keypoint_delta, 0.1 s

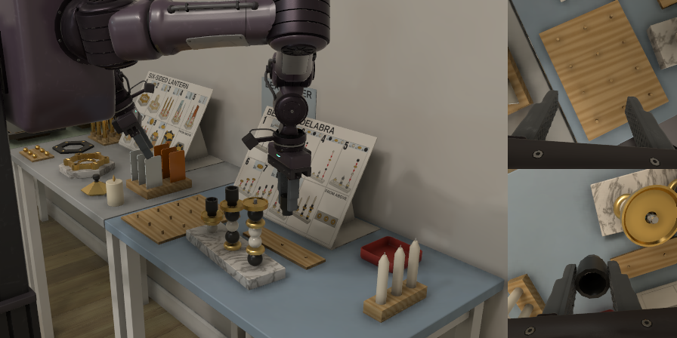R 73 509 1201, 0 100 0, -40 0 91, 31. L -284 512 1566, 44 90 7, 16 0 -99, 70. Base. Camera 709, 0 34 94, 100 0 0

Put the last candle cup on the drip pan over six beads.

R488486507503501510498501489 L500500500500500500500500500 B500500500
